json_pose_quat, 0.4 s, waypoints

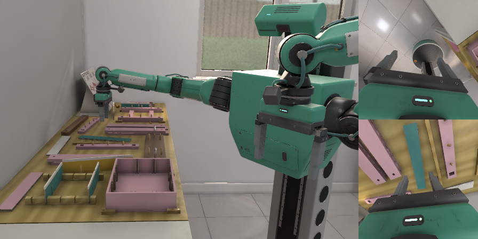R 307 -808 113, 0 1 -100, 70 71 1, 57. L 433 251 275, 0 0 -100, 0 -100 0, 110. Base. Camera 964 573 506, -61 -75 -25, -78 62 4
{"right": {"position": [0.307, -0.808, 0.113], "rotation": [0.000, -0.380, -0.925, -0.003], "gripper": 0.057}, "left": {"position": [0.433, 0.251, 0.275], "rotation": [0.000, -1.000, -0.001, 0.001], "gripper": 0.110}, "base": [0.000, 0.000, 0.000]}

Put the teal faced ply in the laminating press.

{"right": {"position": [0.304, -0.808, 0.012]}, "left": {"rotation": [0.000, -1.000, -0.001, 0.000]}}
